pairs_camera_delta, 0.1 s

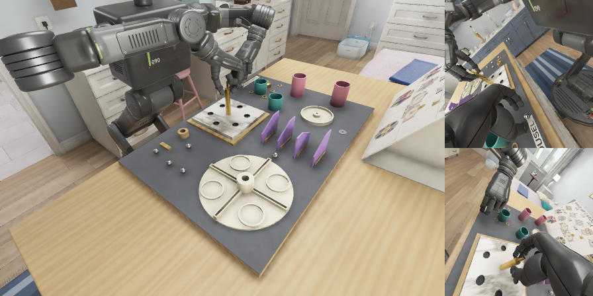R 14 -175 713, 5 75 66, 89 -33 31, 17, tips 15 31 124, 24 63 126, 7 62 125, -10 40 66, -21 39 59. L 75 -271 925, 5 76 65, 65 -52 55, 30, tips 15 -24 124, 24 -70 125, 6 -69 125, -10 -40 66, -21 -39 60. Base. Camera 1341, -5 -75 -66

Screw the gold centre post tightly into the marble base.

R: position x=+0 y=+0 z=+0 rotation rx=+0.1 ry=+1.6 rz=+1.4 thumb thumb_x=+0 thumb_y=+1 thumb_z=+0 index index_x=+0 index_y=-1 index_z=+0 middle middle_x=+0 middle_y=+0 middle_z=+0 little little_x=-1 little_y=+0 little_z=-1 | L: position x=+0 y=+0 z=+0 rotation rx=+0.0 ry=+0.1 rz=+0.0 grip=-1 thumb thumb_x=+0 thumb_y=+0 thumb_z=+0 index index_x=+0 index_y=+0 index_z=+0 middle middle_x=+0 middle_y=+0 middle_z=+0 ring ring_x=+0 ring_y=-1 ring_z=+0 little little_x=+0 little_y=+0 little_z=+1 | base forward=+0 left=+0 turn_left=+0.0
